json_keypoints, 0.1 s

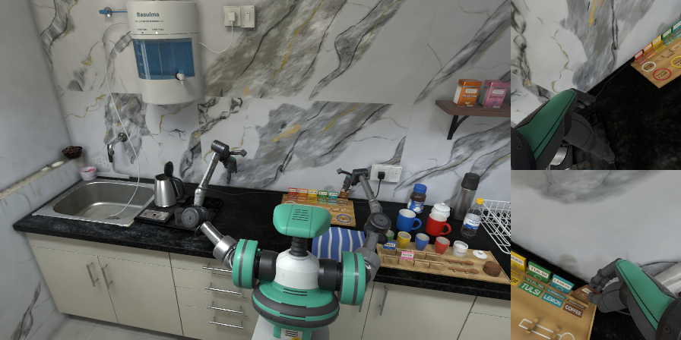R 816 -228 112, 14 15 -98, 99 -1 14, 1, tips 15 38 124, 24 54 125, 6 55 126, -10 41 57, -22 41 52. L 491 365 308, 0 0 -100, -100 0 0, 96, tips 15 12 123, 21 -106 124, 4 -106 125, -13 -107 122, -28 -104 102. Base. Camera -796 -23 1010, 88 18 -45, 20 -98 -1
{"right": {"points": [798.7, -246.4, 229.6, 805.2, -227.8, 110.7, 826.2, -228.1, 113.7], "thumb": [15.1, 38.1, 124.0], "index": [24.3, 54.0, 125.2], "middle": [6.0, 54.7, 125.5], "ring": [-10.3, 41.3, 57.4], "little": [-21.8, 41.3, 51.9]}, "left": {"points": [490.5, 365.3, 427.8, 432.6, 365.2, 307.8, 548.6, 365.2, 307.9], "thumb": [15.1, 12.0, 123.1], "index": [21.1, -105.7, 124.2], "middle": [4.0, -106.2, 125.3], "ring": [-12.5, -106.9, 121.5], "little": [-28.1, -104.4, 102.2]}, "base": [0.0, 0.0, 0.000]}

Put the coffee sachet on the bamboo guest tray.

{"right": {"points": [799.2, -245.2, 228.4, 805.9, -226.8, 109.6, 825.7, -227.2, 112.3], "thumb": [16.0, 45.0, 121.9], "index": [23.3, 50.2, 123.8], "middle": [5.8, 51.6, 124.1], "ring": [-10.5, 41.5, 57.3], "little": [-21.5, 41.3, 51.8]}, "left": {"points": [490.5, 365.3, 427.6, 432.6, 365.2, 307.6, 548.6, 365.3, 307.7]}, "base": [0.0, 0.1, 0.000]}
